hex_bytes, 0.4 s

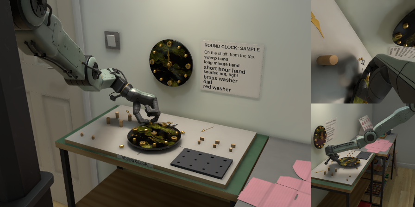R -33 619 1298, 27 74 -61, 91 -1 40, 0, tips 22 40 129, 25 67 131, 8 52 84, -13 49 75. Base. Camera 1517, -1 38 93, 100 2 0

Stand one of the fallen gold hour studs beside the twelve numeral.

7BA8027B6800800800FF68008008008008008008018027CF80080D7DD800800800
